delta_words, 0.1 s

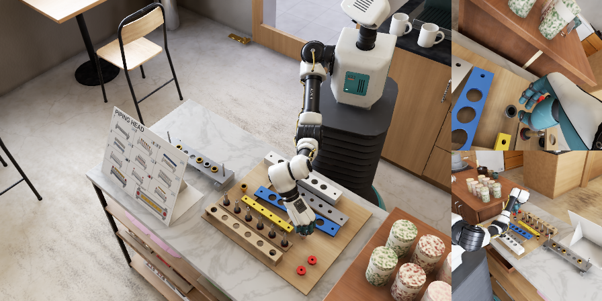R 191 1269 829, 0 100 0, 60 0 -80, 8, tips 15 34 124, 24 58 125, 6 56 125, -10 40 66, -22 39 59. Base. Camera 2160, -4 73 69, 100 6 0

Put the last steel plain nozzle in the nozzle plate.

R right 0 close 8t500505500i500495500m500496500r500500500l500500500 B500500500
